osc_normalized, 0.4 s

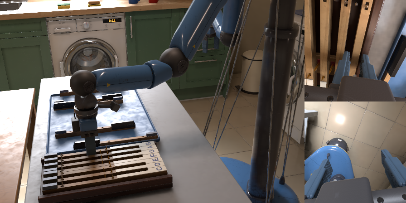R 221 -519 55, 0 0 -100, -48 -88 0, 94. L 415 627 54, 0 0 -100, 51 -86 0, 22. Base. Camera -57 1472 658, 27 -86 -42, -96 -29 -2

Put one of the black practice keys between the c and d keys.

[0.000, 0.000, 0.000, 0.000, 0.000, 0.000, -1.00, 0.001, -0.001, 0.084, 0.000, 0.000, 0.000, 0.60, 0.000, 0.000, 0.000]
